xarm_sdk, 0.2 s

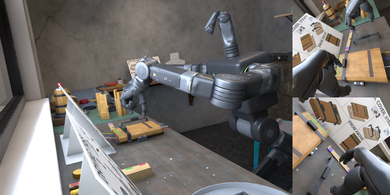R 518 -202 117, 1 -17 -98, 99 16 -2, 68, tips 15 5 125, 23 88 125, 6 88 125, -10 40 67, -21 39 60. L 556 37 131, -5 -13 -99, -53 84 -8, 35, tips 15 -12 124, 15 -82 126, 6 -43 74, -10 -40 66, -21 -39 59. Base. Camera 793 1083 390, -26 -95 -18, -95 28 -12
right.set_servo_cartesian([518.2, -202.2, 117.0, -178.8, 10.0, 99.2])
right.set_gripper_position(602)
right.move_thumb(15.0, 5.4, 124.6)
right.move_index(23.4, 88.4, 125.4)
right.move_middle(6.3, 88.3, 125.3)
right.move_ring(-9.8, 40.0, 66.6)
right.move_little(-20.9, 38.7, 59.8)
left.set_servo_cartesian([555.9, 36.7, 131.1, -175.5, -6.4, -148.3])
left.set_gripper_position(312)
left.move_thumb(15.2, -12.3, 124.4)
left.move_index(15.4, -81.7, 125.5)
left.move_middle(6.1, -43.3, 73.9)
left.move_ring(-9.6, -39.9, 65.7)
left.move_little(-21.4, -39.2, 59.0)
base.move(0.0, 0.0, 0.0)

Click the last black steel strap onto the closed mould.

right.set_servo_cartesian([520.1, -196.4, 112.0, -179.3, 15.3, 97.1])
right.set_gripper_position(604)
right.move_thumb(15.1, 5.1, 124.5)
right.move_index(23.3, 88.6, 125.4)
right.move_middle(6.3, 88.1, 125.6)
right.move_ring(-9.9, 40.1, 66.7)
right.move_little(-21.0, 39.1, 59.5)
left.set_servo_cartesian([538.2, 59.6, 135.4, -175.1, -10.2, -139.7])
left.move_thumb(15.3, -12.4, 124.4)
left.move_index(15.5, -81.7, 125.5)
left.move_middle(6.1, -43.3, 74.0)
left.move_ring(-9.7, -40.7, 65.0)
left.move_little(-21.3, -38.8, 59.3)
base.move(-0.1, 0.1, 0.0)
